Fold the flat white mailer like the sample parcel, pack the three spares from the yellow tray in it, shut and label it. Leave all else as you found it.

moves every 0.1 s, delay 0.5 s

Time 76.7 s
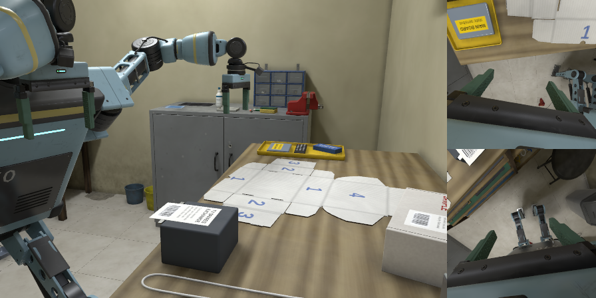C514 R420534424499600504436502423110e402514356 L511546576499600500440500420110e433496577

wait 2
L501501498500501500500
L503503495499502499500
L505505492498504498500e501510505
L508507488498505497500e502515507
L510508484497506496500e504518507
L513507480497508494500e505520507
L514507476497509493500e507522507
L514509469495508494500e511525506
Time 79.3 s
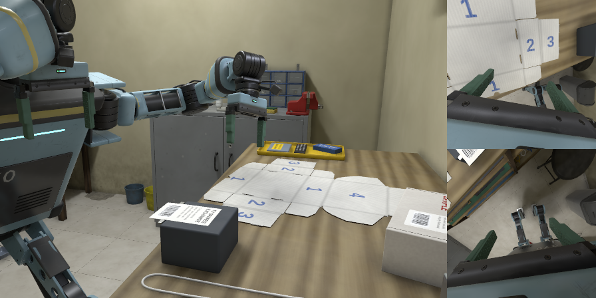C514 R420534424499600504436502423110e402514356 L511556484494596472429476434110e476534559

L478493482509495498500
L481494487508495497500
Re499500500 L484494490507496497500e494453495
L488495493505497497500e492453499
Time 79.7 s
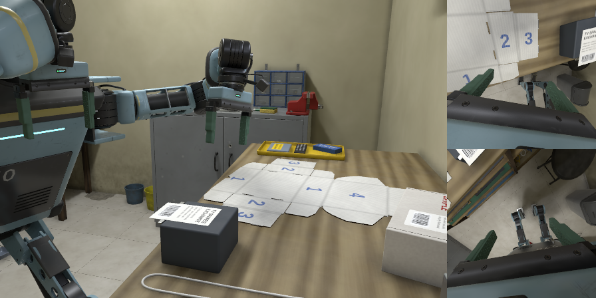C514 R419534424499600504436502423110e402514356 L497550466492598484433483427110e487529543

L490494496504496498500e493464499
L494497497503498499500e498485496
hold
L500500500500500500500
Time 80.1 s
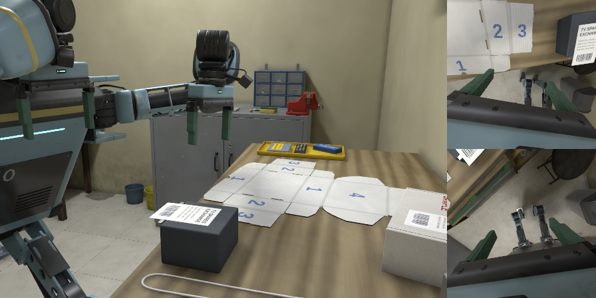C514 R420534424499600504436502423110e402514356 L489548459497600495438495422110e490523534

hold
hold
hold
R500496500e503503503 L500496500e503506497
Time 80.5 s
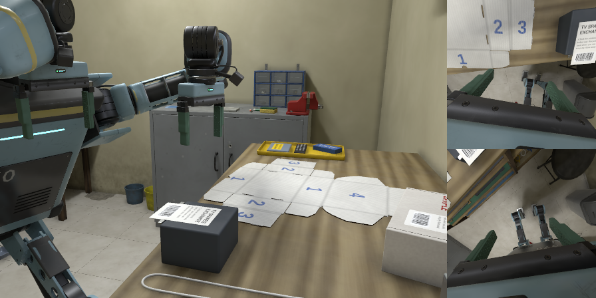C514 R420534424499600504436502423110e402514356 L487547458500600500440500420110e488513533

R499489501e505500506 L500488500500500499500e507512492
R499481501e502490505 L500481501e507510489
R500476500e498480503 L500477501e506506488
R500477500e496478501 L501477500e503497491
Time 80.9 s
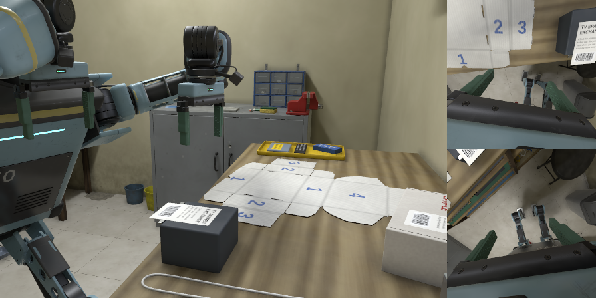C514 R420534424499600504436502423110e402514356 L486546458500600500440500420110e488513533

R501481500e496480500 L501481499e500487496
R501489499e498489500 L500489500e499488500
Re499497499 L500497500
hold
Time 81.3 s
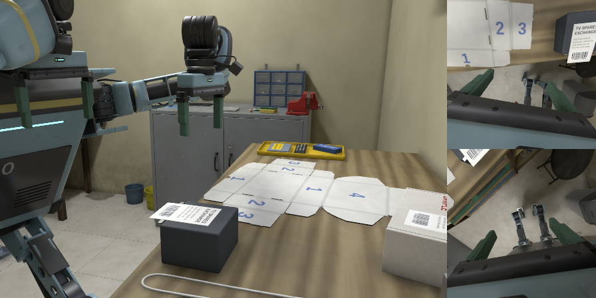C514 R419526424499600504436502423110e403510358 L486539459501600500440500420110e491517529

R500500500
hold
hold
L500500500
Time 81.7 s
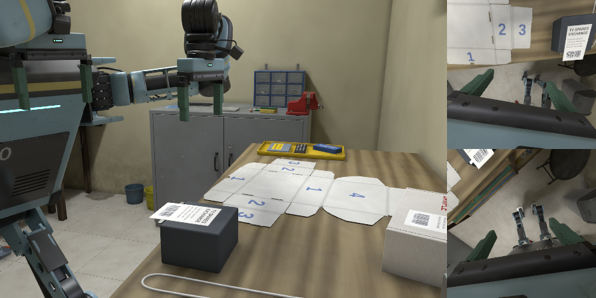C514 R420521424499600504436502423110e402505358 L486533458501600500440500420110e491513528

B501503502
B502507505
L501500501500500501500 B503512508
B504515510
B505518512
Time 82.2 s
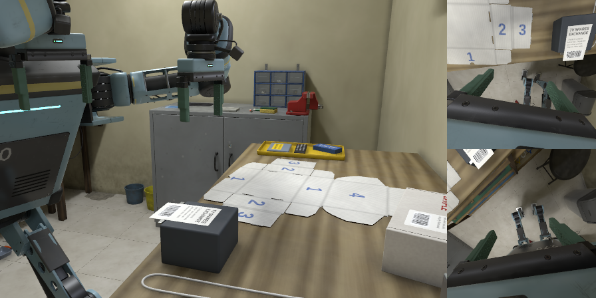C514 R420521424499600504436502423110e402505358 L487533458501600500440500420110e491513528

B505522514
B506525517
B507528519
B508531520
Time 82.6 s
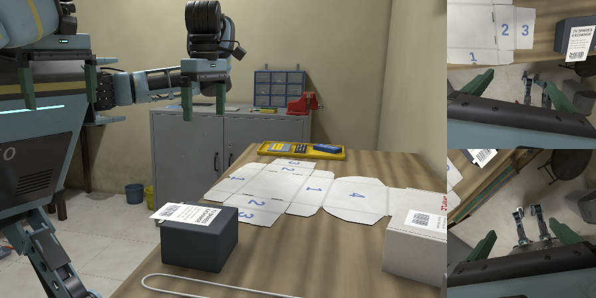C514 R423521427499600504438502422110e408505362 L490533463500600500442500419110e493513533

B508533522
B508535523
B509536524
B509537525
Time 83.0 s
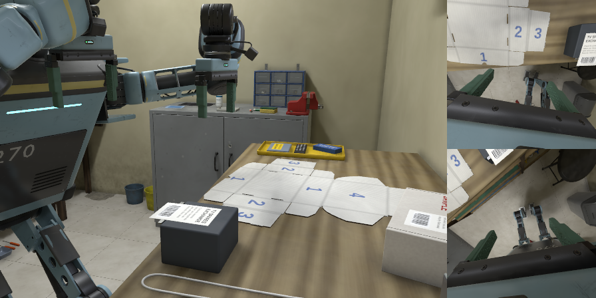C514 R433521437498600504441502419110e421505372 L497533475500600500446500416110e498513547

B509538526
B509539526
B510539526
B510539525
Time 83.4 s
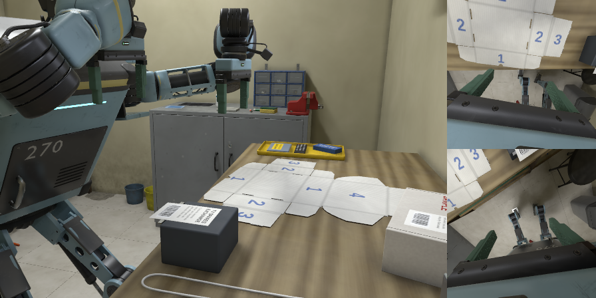C514 R446521452498600504447502415110e439505386 L508533495500600500451500413110e504513567

B509538525
B508536524
B508534523
B508532522
